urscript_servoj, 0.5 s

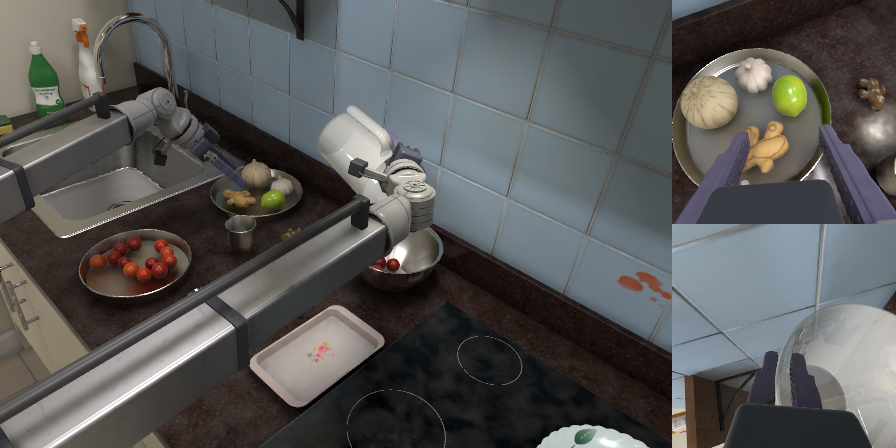R joints -3 209 233 85 -47 24, 1046 56 270, 65 76 -7, -31 18 -93, 11. L joints 20 174 205 27 -61 -46, 925 386 101, 59 -21 -78, -33 -94 0, 61. Torso joints 666. Camera 297 -534 749, 59 56 -58, 71 -70 4
servoj([-0.0527, 0.209, 0.233, 1.4777, -0.8151, 0.4237]) # right
rq_move(221) # right
servoj([0.3465, 0.174, 0.205, 0.4709, -1.0598, -0.8066]) # left
rq_move(61) # left
set_torso([0.666])

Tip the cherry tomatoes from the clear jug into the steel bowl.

servoj([-0.0519, 0.209, 0.232, 1.4815, -0.8158, 0.4234]) # right
rq_move(253) # right
